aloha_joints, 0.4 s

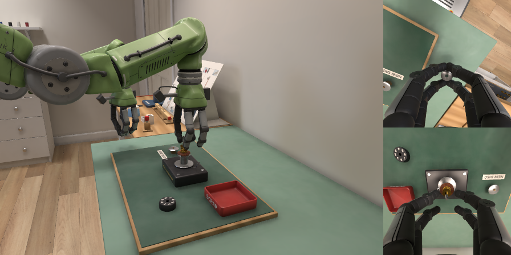R joints -18 8 42 57 128 137 55, 535 -50 113, 0 0 -100, -2 100 0, 29, tips 19 -22 147, 18 23 147, -18 23 147, -18 -22 147. L joints 6 -24 44 88 128 138 58, 407 230 64, 0 0 -100, -44 90 0, 0, tips 19 4 146, 18 -7 146, -18 -7 146, -18 4 146. Torso joints 730. Base. Camera 296 -670 369, 35 88 -32, 93 -37 0
[0.099, -0.411, 0.762, 1.532, 2.230, 2.403, 1.013, 0.00, 0.019, 0.004, 0.146, 0.018, -0.007, 0.146, -0.018, -0.007, 0.146, -0.018, 0.004, 0.146, -0.315, 0.140, 0.730, 1.004, 2.233, 2.394, 0.964, 0.23, 0.019, -0.022, 0.147, 0.018, 0.023, 0.147, -0.018, 0.023, 0.147, -0.018, -0.022, 0.147, 0.730, 0.000, 0.000, 0.000]

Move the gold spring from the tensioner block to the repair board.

[0.099, -0.411, 0.762, 1.531, 2.230, 2.403, 1.013, 0.00, 0.019, -0.005, 0.141, 0.018, 0.007, 0.139, -0.018, 0.006, 0.140, -0.018, -0.010, 0.139, -0.314, 0.148, 0.683, 1.015, 2.273, 2.336, 1.004, 0.22, 0.019, -0.020, 0.147, 0.018, 0.021, 0.147, -0.018, 0.021, 0.147, -0.018, -0.021, 0.147, 0.730, 0.000, 0.000, 0.000]
